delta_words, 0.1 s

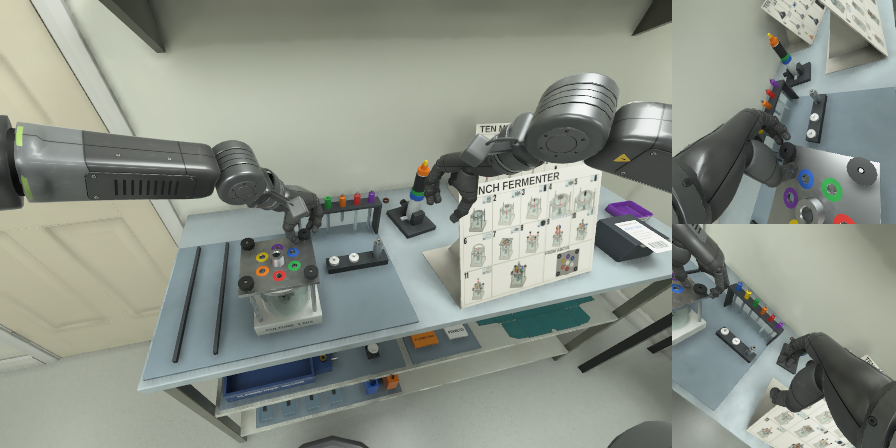R 201 309 378, 0 100 0, -38 0 93, 40, tips 15 19 124, 24 74 125, 7 74 125, -10 40 66, -21 39 60. L -67 405 404, 0 100 0, -61 0 -79, 36, tips 15 -21 124, 24 -72 126, 6 -72 125, -10 -41 65, -22 -39 58. Base. Head -13 41. Camera 1402, 0 68 73, 100 -1 0

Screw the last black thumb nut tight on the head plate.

R left 7 away 1 tipaway 0 close 5t500503500i500499500m500498500r500500500l500500500 L left 2 up 8 near 1 tipaway 0 open 4t500502500i500498500m500498500r500500501l501500501 B500500500 E501500
